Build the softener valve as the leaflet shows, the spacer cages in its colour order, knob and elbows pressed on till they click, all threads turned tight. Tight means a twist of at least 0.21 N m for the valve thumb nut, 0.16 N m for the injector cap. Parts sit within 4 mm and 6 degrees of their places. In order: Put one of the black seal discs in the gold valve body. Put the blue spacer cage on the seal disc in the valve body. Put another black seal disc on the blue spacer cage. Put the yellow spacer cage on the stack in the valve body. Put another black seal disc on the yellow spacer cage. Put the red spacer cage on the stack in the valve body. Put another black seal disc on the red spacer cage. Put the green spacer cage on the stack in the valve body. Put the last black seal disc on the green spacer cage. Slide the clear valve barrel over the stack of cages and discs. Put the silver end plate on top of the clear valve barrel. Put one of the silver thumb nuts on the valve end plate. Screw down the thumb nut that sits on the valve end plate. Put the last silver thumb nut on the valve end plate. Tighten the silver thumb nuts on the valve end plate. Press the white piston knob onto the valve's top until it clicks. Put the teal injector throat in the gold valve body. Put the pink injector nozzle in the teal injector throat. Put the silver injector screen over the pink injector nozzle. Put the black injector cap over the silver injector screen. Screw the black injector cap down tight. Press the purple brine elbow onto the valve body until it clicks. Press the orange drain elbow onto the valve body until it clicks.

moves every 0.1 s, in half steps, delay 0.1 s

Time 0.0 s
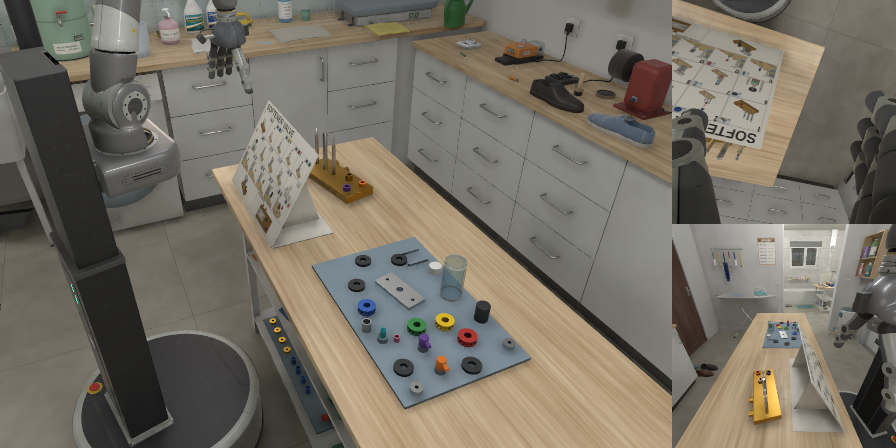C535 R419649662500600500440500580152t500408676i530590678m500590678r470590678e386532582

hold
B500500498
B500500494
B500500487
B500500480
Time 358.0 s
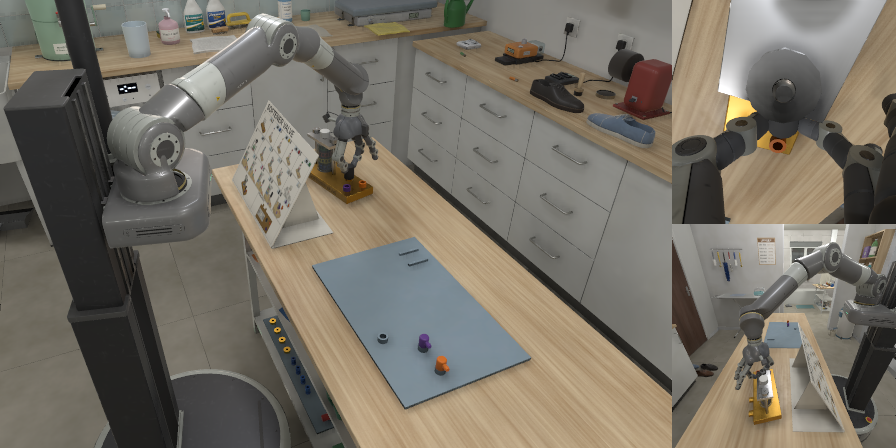C535 R509714643500600500568500574027t500473675i530601673m500523677r470599675e461595574

R500498500500538500500i500494503
hold
hold
R496500505500546500500
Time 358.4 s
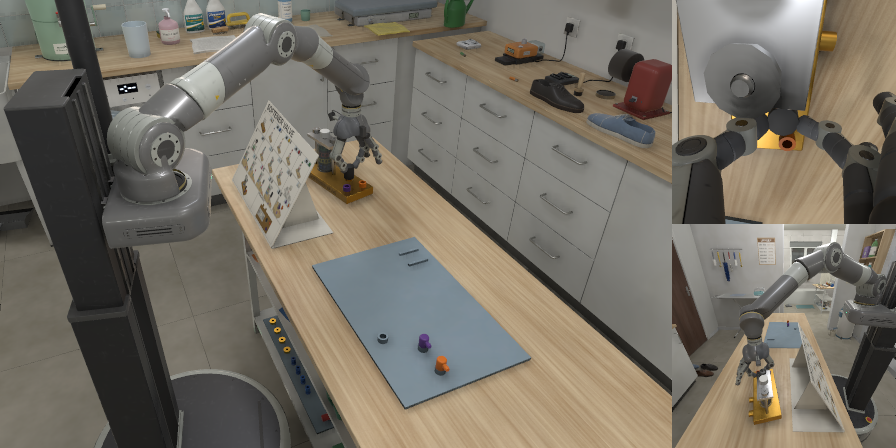C535 R510714643500600500579500561026t500473675i530596676m500522677r470597676e460595574

R496500505500582500500e487500510
R494500508500560500500
hold
hold
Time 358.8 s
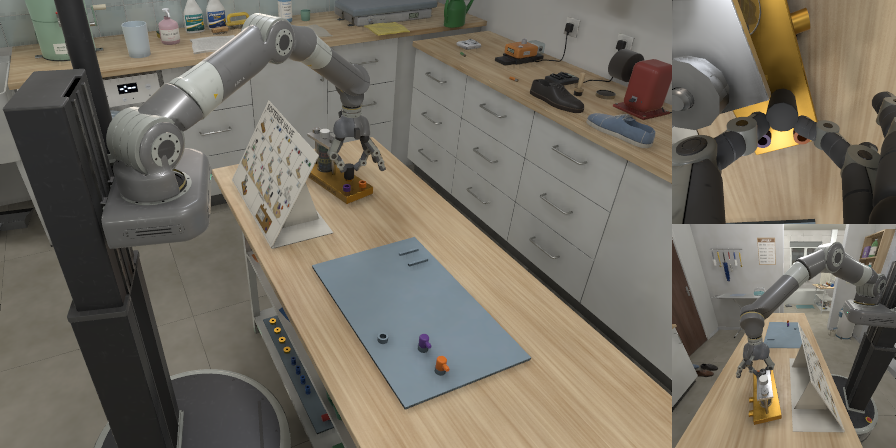C535 R510714641500600499597500526023t500473675i530596676m500520676r470597676e458594575

hold
R493496517t500511496m500484494
Rt500501500m500499500
Rt500499500m500501500
R495494513t500498500m500502500
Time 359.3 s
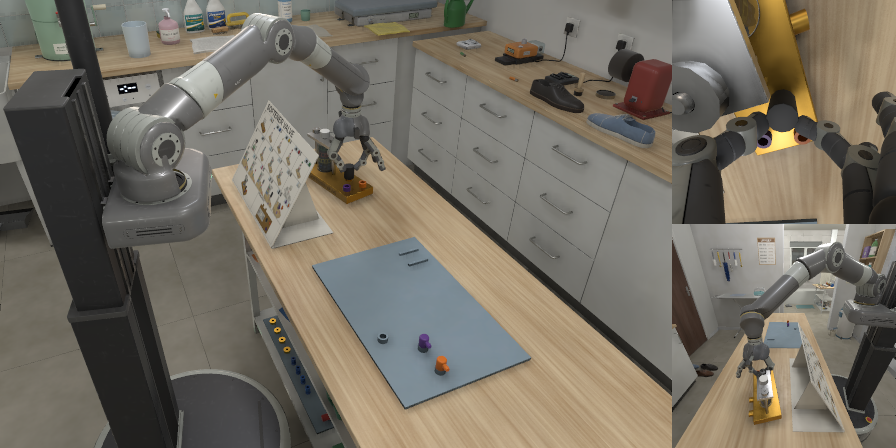C535 R510714642500600499597500526027t500472676i530596676m500522677r470597676e458594575

R497486507502500501500t500497499m500501499
R501476498t500494499i500508496m500505499r500508496
R502470496t500495500i500517490m500507500r500516491
R503472499t500497501i500522486m500506501r500520487
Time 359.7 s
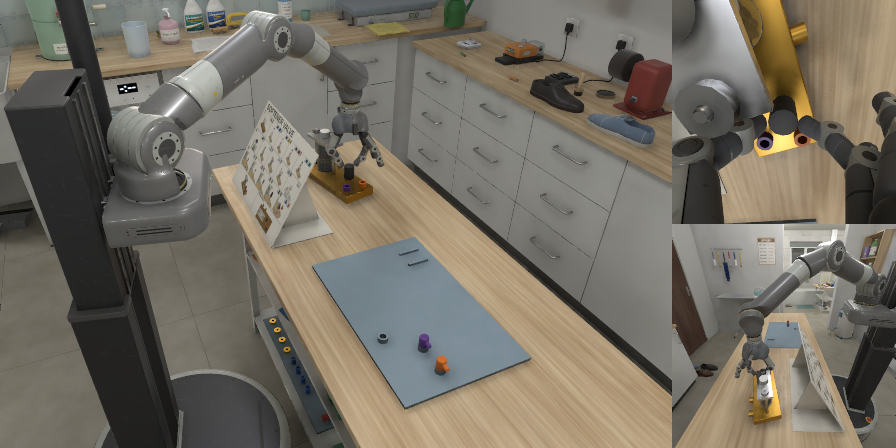C535 R509710643500600500597500526036t500468675i530600674m500527677r470601674e457591575

R500484500r500516488
Ri500513490m500501501r500510492
R501500498i500508494r500508493
Ri500506495r500508493
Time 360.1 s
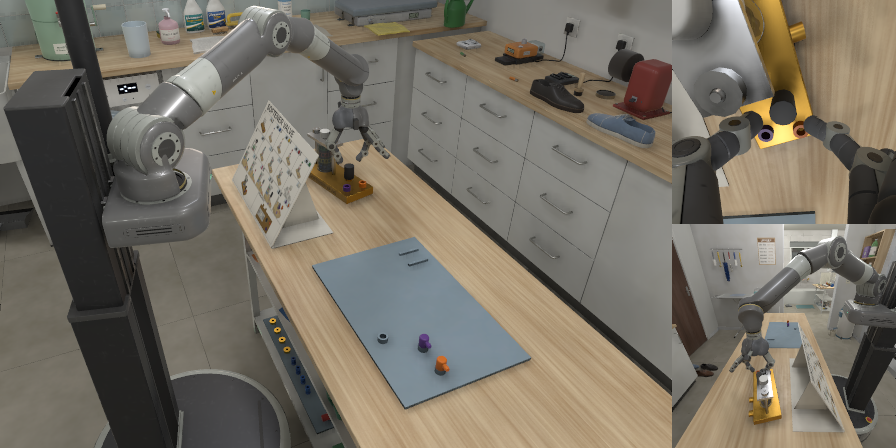C535 R509707643500600500597500526042t500466676i530620661m500532678r470617664e457590574

R500500500500498500500t500501500m500499500r500507494
R500500500500482500500t500504499i500499501m500494499r500505495
R499500502500462500500t500501500i500501499m500499500r500506495
R497504503500442500500t500504499i500499501m500495499r500502498
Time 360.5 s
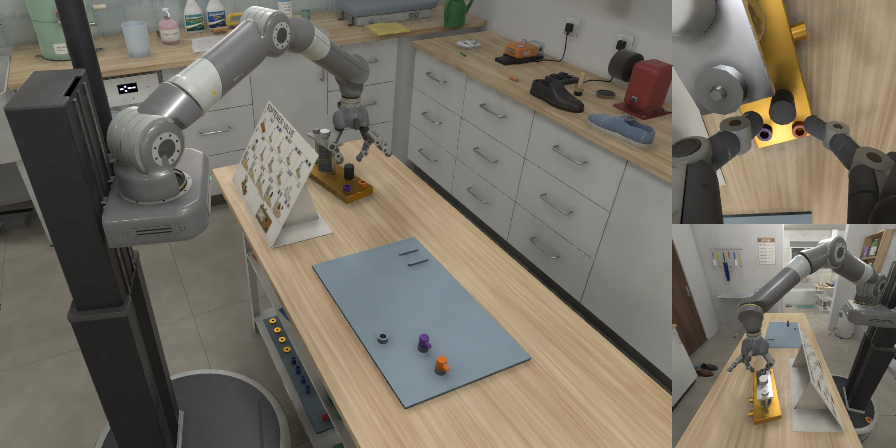C535 R510707643500600500594500535038t500467676i530624658m500529678r470622659e458590574

R496506500501424498500t500501500i500501499m500502500r500502498
R498508499501416498500t500500501
R500506500500416500500t500499500
R500510500500420500500
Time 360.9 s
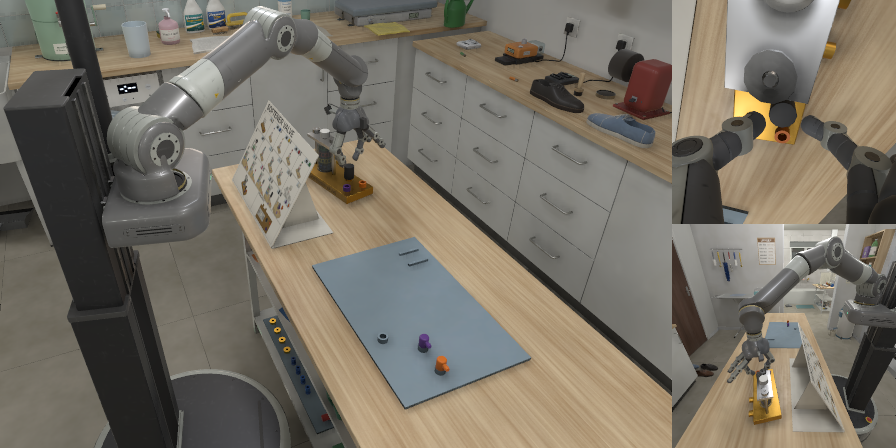C535 R509708644500600500558500581038t500468676i530625657m500530678r470624657e461591571

R500512500500428500500
R500520500500452500500
R501528498500480500500t500504500m500497500
R500522500m500496500
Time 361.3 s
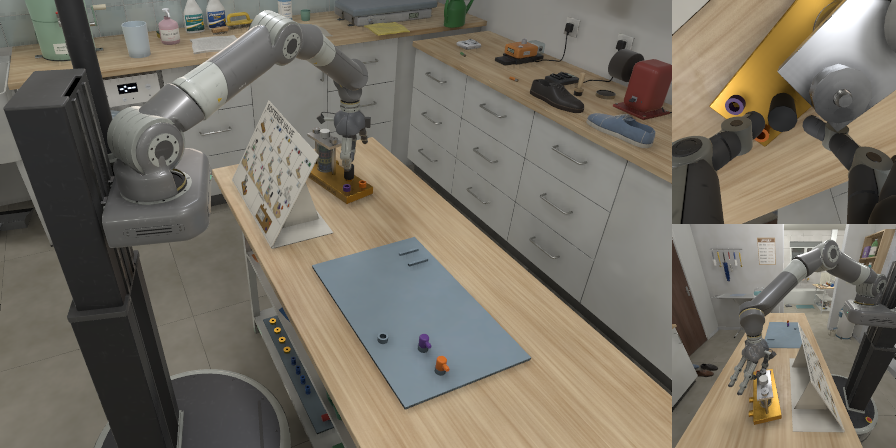C535 R509712644500600500517500599039t500468676i530625657m500530678r470625657e464595571

R500508500500504500500t500504500m500496500
R500498500500506500500t500501500m500496500
R498498499500506500500t500501500i500499501m500498500r500500501
Rt500504499i500496504m500494498r500496504
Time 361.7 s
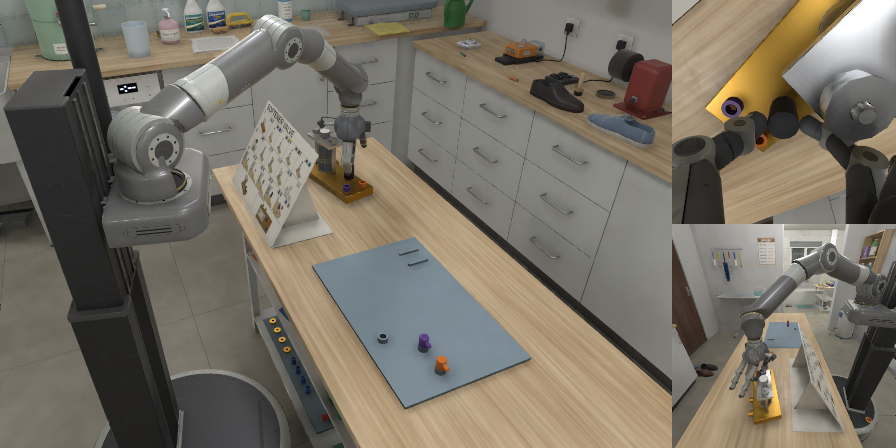C535 R509714643500600500519500598032t500471676i530625657m500526678r470625657e464595571

R500500500t500508497i500493506m500489496r500493506
Rt500509497i500493506m500488496r500491508
Rt500510497i500492506m500487496r500490507
R500498500500508500500t500512497i500492506m500484495r500494504
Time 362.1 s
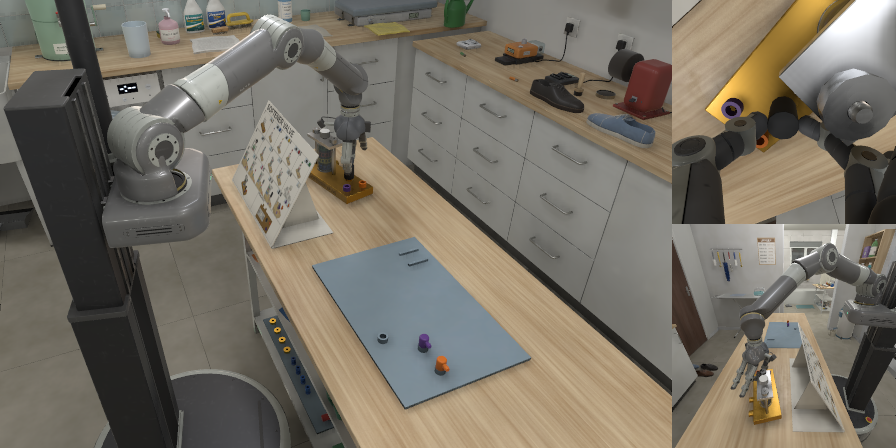C535 R509714643500600500520500598029t500472675i530618663m500524677r470616664e464595571

R500498500500544500500t500519494i500492506m500473490r500496503
R500498500500578500500t500523492i500492505m500467486r500492505
R500498500500562500500t500524491i500492505m500467485
Rr500496503
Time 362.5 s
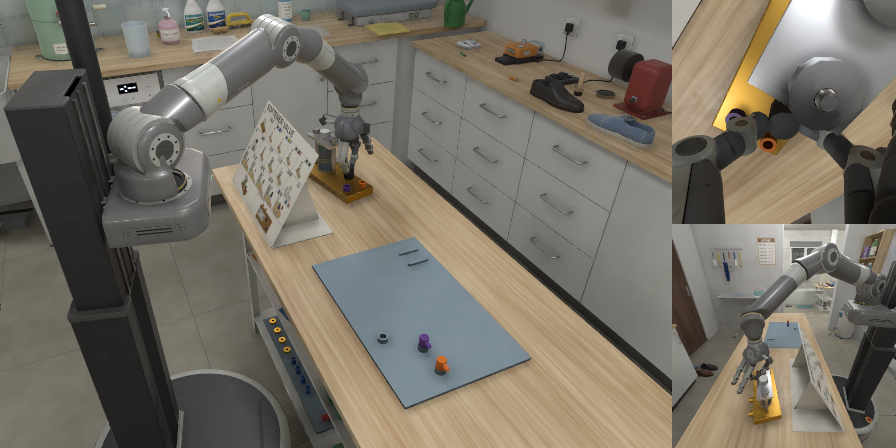C535 R509714643500600500554500584027t500473675i530608670m500524677r470608670e462595573

Ri500493504m500467485r500495502
R499498502r500497502
R499498502501504498500i500495503r500499500
R499498502501526498500i500496502r500497501
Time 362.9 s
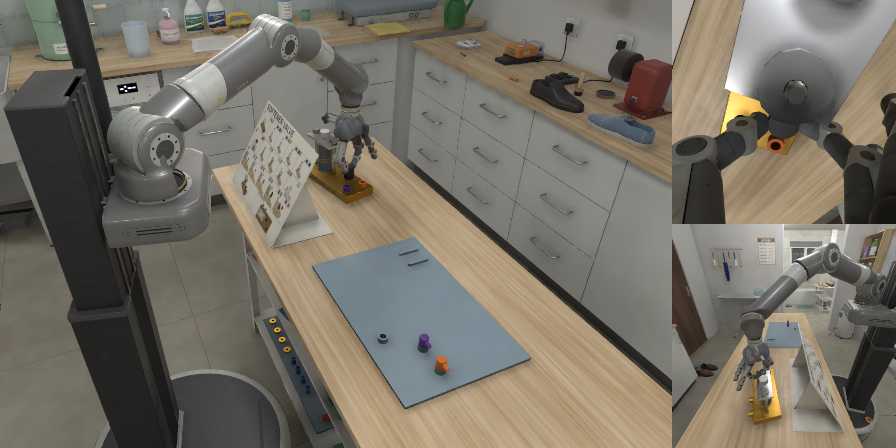C535 R509714643500600500558500582027t500473675i530601674m500523677r470602673e461595573

R499498502500548500500r500498501
R502498501500538500500r500496502
Ri500499500r500496502
R506498496500504500500
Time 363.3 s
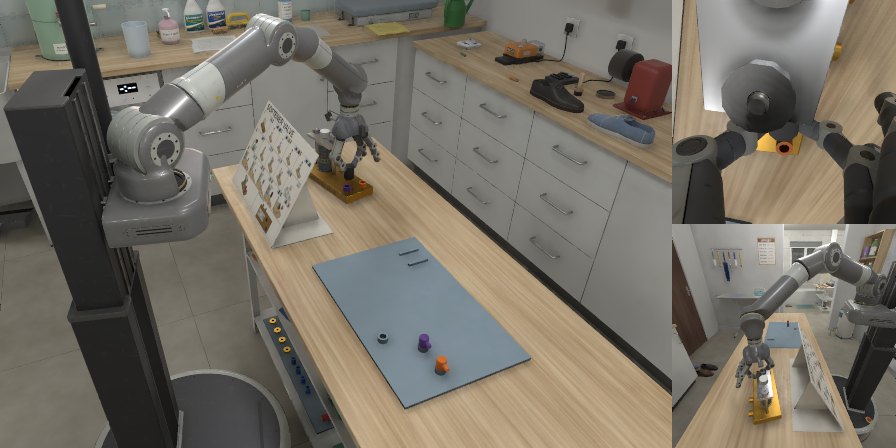C535 R509714644500600500575500566026t500473675i530598675m500523677r470600674e460595574

Ri500498500
R506498496500506500500i500497501r500498501
R504498495501542498500
R505498493501580498500
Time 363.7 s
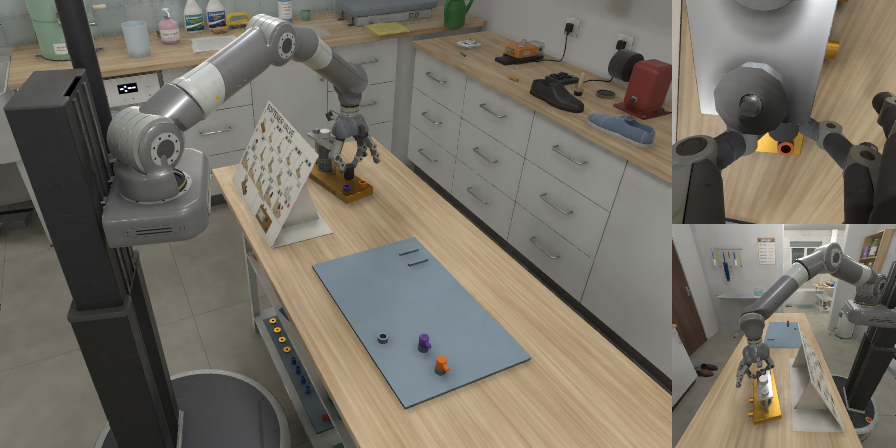C535 R509714644500600500580500560026t500473675i530595676m500523677r470597676e459595575

R508498492500564500500
R506498490500526500500
hold
R506498492498502499500
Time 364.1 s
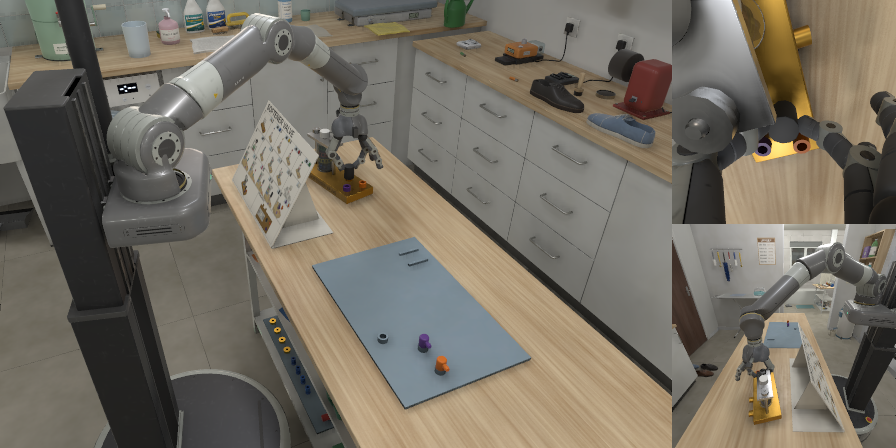C535 R509714644500600501596500529026t500474675i530594676m500523677r470596676e458594576

hold
hold
R506498492500498500500t500518494m500473489
R506498492500490500500t500507498m500489497
